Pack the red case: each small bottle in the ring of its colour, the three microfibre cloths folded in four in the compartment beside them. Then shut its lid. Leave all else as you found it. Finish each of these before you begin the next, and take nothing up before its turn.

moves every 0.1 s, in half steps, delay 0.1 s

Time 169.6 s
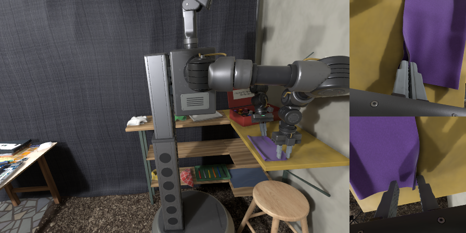C522 R618638433500600500600500496030e612533384 L621636487497586450400500505002e610548576

hold
hold
hold
hold
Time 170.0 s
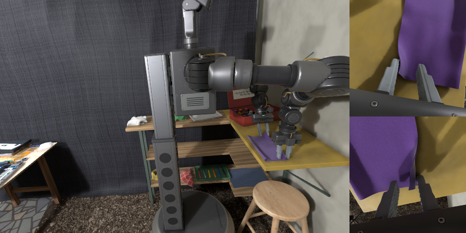C522 R619638433500600500600500496030e612533384 L621637487497586450400500505030e610548576

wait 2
R500490500500500500503 L500492502
R500480500500500500507 L500482504500500500505
R500468500 L499468506e503474506
R498460500500500500510 L499460508502500500506e505464507
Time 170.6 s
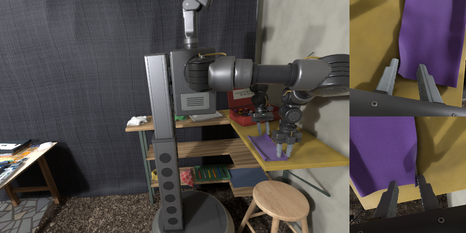C522 R618635433500600500600500496038e612532383 L621634488497586450400500505035e610547577

R500454500 L499454508
R500456500 L501456508500500500500
R500464500 L501464506
R500474500 L499474506
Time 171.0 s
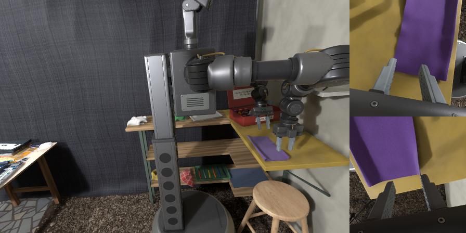C522 R618626433500600500600500496043e612526382 L622625489498587450400500505038e611540579

R500486500
R500494498500500500503 L500494500500500500503
hold
R500500500
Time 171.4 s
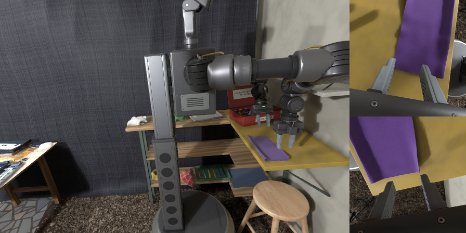C522 R618624433500600500600500496046e611523381 L621623490498587450400500505041e610538580

hold
hold
hold
R498502500500494500500 L497498506502500500500
R496502500500486498500 L495496509504500500500
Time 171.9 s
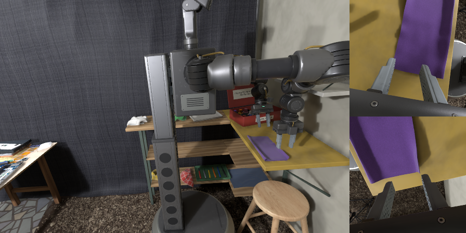C522 R618624433500600500600500496046e611523381 L621623490498587450400500505041e610538580

R494504501500476498500e502492504 L490492517506500499500
R494504501502470498500 L487490521508500499503
R494504503502466498500 L487490525508498499500
R494506501500466500500 L487492525508498501500
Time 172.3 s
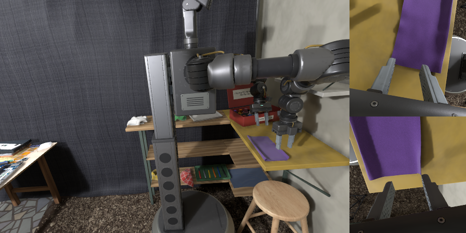C522 R618624433501600501599499511046e611522382 L620621493498588453400500505041e610535581

R494506503500466500500 L487490525508500501500
R494506503502466498500 L487490525508500501500
R492506503502466498500 L487490525508500499500
R494506501502468498500 L485488522508500499500
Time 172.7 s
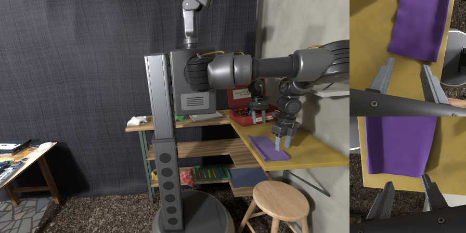C522 R616626434501600502594499534046e612523382 L617620498498591458400500504044e609532583

R494506501500466498500 L485488522510500499503
R494506501500466498500 L487490523510498501500
R492504503500466500500 L487490523508498501500
R492506503502468500503 L487490525508500501500
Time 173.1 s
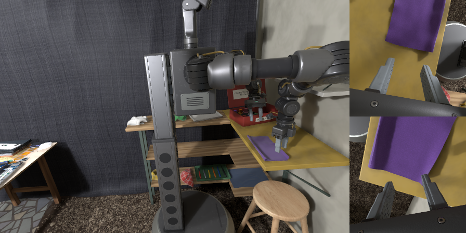C522 R615627434502600503583497556046e612524382 L614617503499593464400500503047e609529584

R494506503502466498500e500496500 L487490525508500499500
R494506501502466498500 L487490525508500499503e498478502
R494504503500466498500 L485490524510500499500
R492504501500466498500 L487488523510498501500
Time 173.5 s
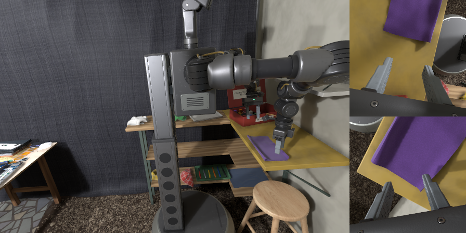C522 R614628435502600504567496574049e612524382 L612615508499595469400500503050e608526585

R492504503500466498500 L487488523508498501500
R492506501502466500500 L487490525508500501500
R494506503502468500500 L485490524508500499500
R494506503502468498500 L485490524508500499503
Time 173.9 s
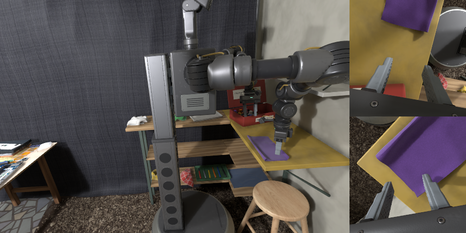C522 R612629435501600505547495588049e612524382 L609613512499597475400500502050e608522586

R492506503500466498500 L487490523508500499500
R492506501500466498500e502496504 L487490525510500501504
R494506501500466498500 L485490524510500501500
R494504501502468498500 L487490523508498501500
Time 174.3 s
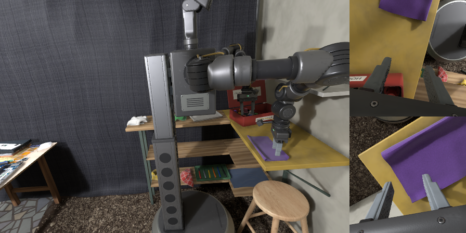C522 R610630436501600506525494597049e612524383 L606611517500598481400500502054e607519586

R494504501502472500500 L490492517506498499500
R496502502500480500500 L492492513506500501500
R498502502500490500500 L495496507
hold
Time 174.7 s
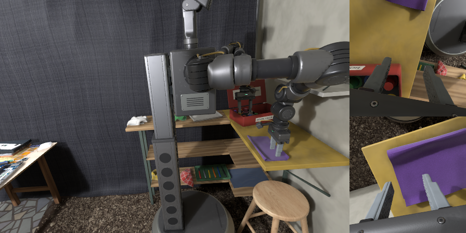C522 R609631436500600507506493600049e612524383 L604609521500599486400500501054e607516587

hold
hold
R500506500
R500512500
R500520500
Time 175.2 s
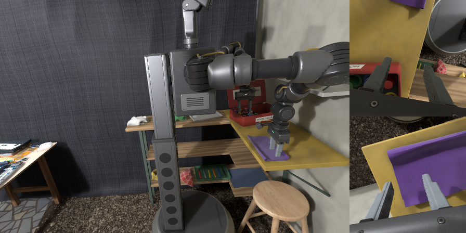C522 R609632436500600507505493600049e612525383 L604609522499599486400499501054e607516586

R498524500
R498526500
R500526500e498530496
R500522500e497532494
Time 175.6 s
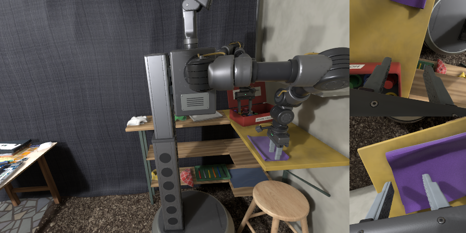C522 R609636436500600507505493600049e612529383 L604609522499599486400499501054e607516586

R500516498e495528489
hold
hold
hold
